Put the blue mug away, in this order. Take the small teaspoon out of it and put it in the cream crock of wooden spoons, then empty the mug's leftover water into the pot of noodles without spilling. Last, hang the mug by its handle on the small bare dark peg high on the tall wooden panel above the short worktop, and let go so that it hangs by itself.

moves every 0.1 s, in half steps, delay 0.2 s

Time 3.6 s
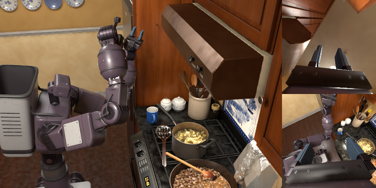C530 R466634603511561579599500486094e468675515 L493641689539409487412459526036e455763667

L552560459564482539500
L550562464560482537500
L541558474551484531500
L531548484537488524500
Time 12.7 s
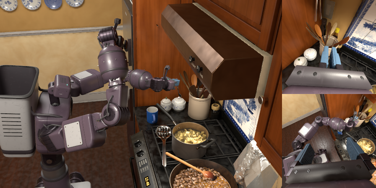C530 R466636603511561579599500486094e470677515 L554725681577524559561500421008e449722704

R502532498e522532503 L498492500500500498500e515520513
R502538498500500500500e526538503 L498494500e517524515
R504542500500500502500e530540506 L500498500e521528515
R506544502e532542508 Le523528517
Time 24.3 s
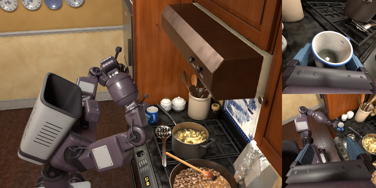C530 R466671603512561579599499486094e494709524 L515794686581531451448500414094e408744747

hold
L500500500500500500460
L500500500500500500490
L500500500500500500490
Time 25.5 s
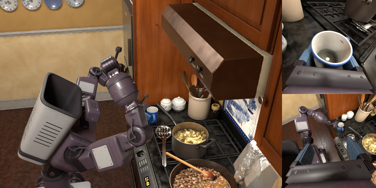C530 R466671603512561579599499486094e494709524 L515794686581531451448500415077e408744747

R482468497500500498500e476468491 L498460500500500496500e490476499
R476450497500500496500e467454488 L494440498e486466497
R482450497500500496500e469456488 L492442498500500498500e486466497
R498464500e477468489 L498460500500500498500e492474498
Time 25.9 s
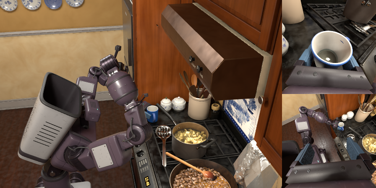C530 R464667603512561579599499486094e492706523 L515790687582530451448501415077e407742747

R508470500e481472489 L504470500e494480500
R502470500e479472487 L502468498e494482498
R492468500e479472489 L496464500e492482496
R496478498e484480491 L496476500e494486498
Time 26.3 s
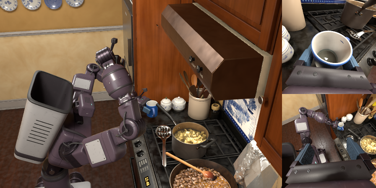C530 R462658602513560579599497486094e486698521 L515780686582530451448502415077e404737746

R506488500500500500500e492488494 L502488500e496494498
R506492500e496492498 L502492498e496498498
R496480500e486482495 L498478500e492494498
R490462499e473468489 L496460500e490484496
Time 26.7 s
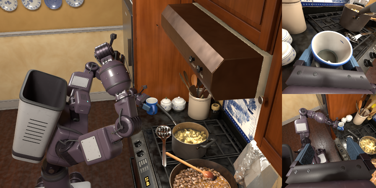C530 R462654602513560579599497486094e482693519 L514775686582530451448502415077e403734745

R498458500e467462484 L496458500e490480494
R514464501e471466485 L502468500e492484494
R522470503500500504500e475470489 L506476500498500502500e494490494
R518470505500500504500e476470491 L504474500498500502500e494492494
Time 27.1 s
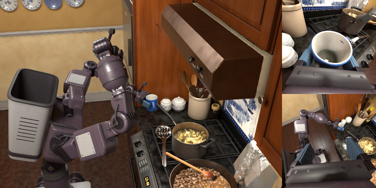C530 R460646602513560579599496486094e477687517 L514768686582529451448502415077e401731745

R510476503e478474491 L500478500500498502500e494496492
R512490501500502502500e487484489 L500494500500498504500e498504494
R514502501e496496492 L504506500e500508496
R514506501 L504510502e500506500
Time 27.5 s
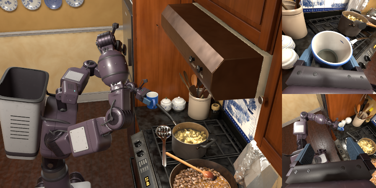C530 R464640603512560579599498486094e472681515 L515763686582530451448501414077e400729743

Le500498500
R492494498500500500500 L496492500
R490494497
hold
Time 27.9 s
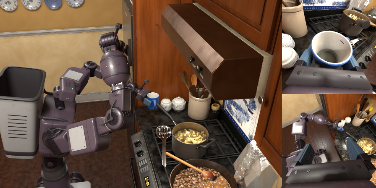C530 R467641603512561579599500486094e472681514 L515765687581532451449500414077e401731743

hold
hold
hold
L503472490
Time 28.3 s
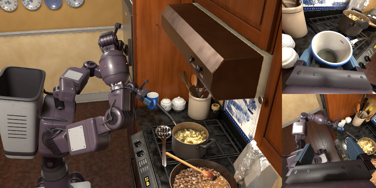C530 R466641603512561579599500486094e472681514 L515765687581531451449500414077e401730743

L507450480
L511430475
L509428474
L509424474498498498500
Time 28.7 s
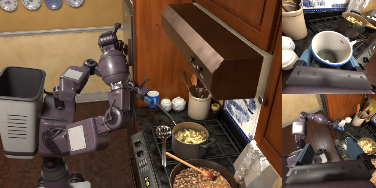C530 R466641603512561579599500486094e472681514 L516760685582531451449500414077e402725742

L514414469e513448487
L518396457
L521396443498496502500
L526404429496494504500
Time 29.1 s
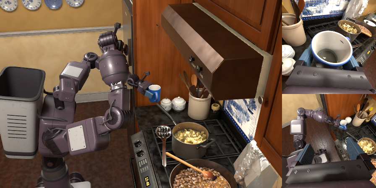C530 R466641603512561579599500486094e472680514 L519744679582530451449499414077e405711739

L534424414492494506500
L539444400490494507500
L542468390490494509500e587500450
L542482386488492509500e591502441
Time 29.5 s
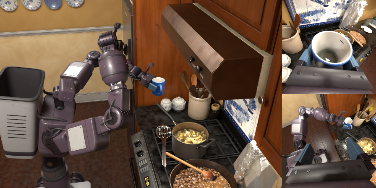C530 R466641603512561579599500486094e472680514 L524724664583531453452495412077e414707734

L542492384487492511500
L542496384487494511500
L544498384487494511500e584510418
L544500384487492511500e581506410
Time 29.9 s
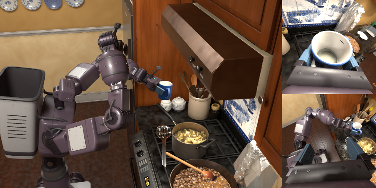C530 R466641603512561579599500486094e472681514 L534720641582534455457484411077e434708722

L542500384485492513500e573506406
L540508388483490515500e567512403
L539514394479488517500e559518403
L535524398475486519500e553528405
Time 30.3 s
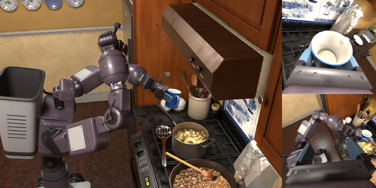C530 R466641602512561579599500486094e472680514 L543720616582537456464472411077e451710703

L533530406469484520500e543534410
L528538415467482522500e534538416
L528540425467482522500e528540421
L528540429467482522500e524540423
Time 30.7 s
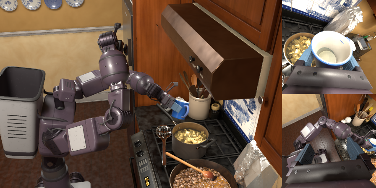C530 R466641602512561579599500486094e472680514 L552725595581541457478452415077e462715683

L525536441469484520500
L520526455475488515500
L509514476486492509500
hold
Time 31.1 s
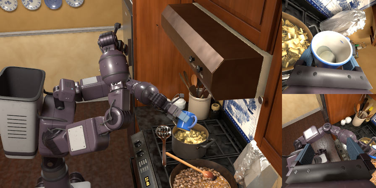C530 R466641602512561579599500486094e472681514 L558733580579543457498432427077e468723666

L500500502
hold
hold
L502502500494498502500
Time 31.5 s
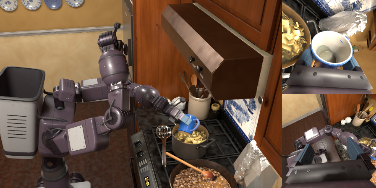C530 R466641603512561579599500486094e472680514 L559734576579544457504427431077e468725662

L504506500488494505500
L508514502480490509500
L510518503471486511500
L512518505469484512500
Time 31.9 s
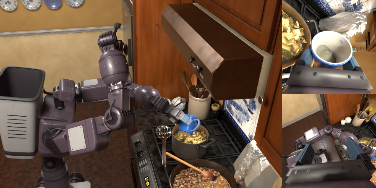C530 R466641603512561579599500486094e472680514 L560736577579544457506425435077e468726662

L512516505469486512500
L510510506471488511500
L508508508474488509500
L508504508476488507500
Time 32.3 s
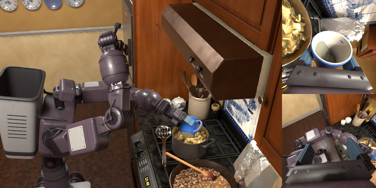C530 R466641603512561579599500486094e472680514 L563740577580542456519414453077e469733661

L508502508476490507500
L506502508476490505500e498516504
L506500508476490505500
L506498508476492505500
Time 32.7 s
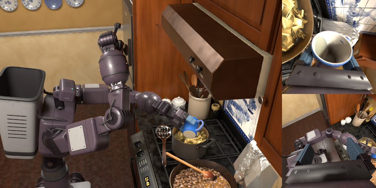C530 R466641603512561579599500486094e472680514 L564741579581538456528408472077e468738661

L505498510474492507500
L505496512474492507500
L505494512472492505500
L503490510472492503500
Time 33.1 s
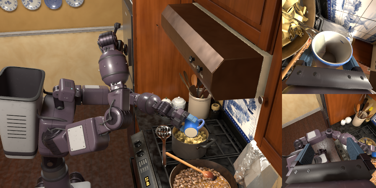C530 R466641602512561579599500486094e472680514 L566741581583533455533406491077e468742662

L503490510472492505500
L503490512470492504500
L503490514470494504500
L503490512470494502500e496526504
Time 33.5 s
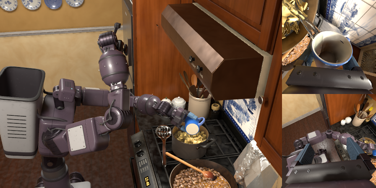C530 R466641603512561579599500486094e472680514 L567740584584527453536408512077e467748663

L503490512470492502500
L503494510474494503500
L503494510480496503500
L502494508488496501500e494520492
